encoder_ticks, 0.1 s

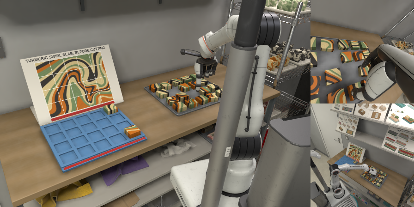R joints 11 1 117 -30 32 26, 602 -128 96, -1 1 -100, 87 -49 -2, 53, tips 21 15 177, 21 117 178, 9 62 105, -14 57 94, -30 55 84. Torso joints 461. Base. Camera -507 507 724, 80 -29 -52, -32 -95 4
2179,2065,3384,1702,2417,2349,53,21,15,177,21,117,178,9,62,105,-14,57,94,-30,55,84,461,0,0,2048

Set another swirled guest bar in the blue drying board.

2232,2122,3322,1746,2395,2280,53,22,15,176,22,117,178,9,62,105,-14,57,93,-30,55,85,461,0,0,2048
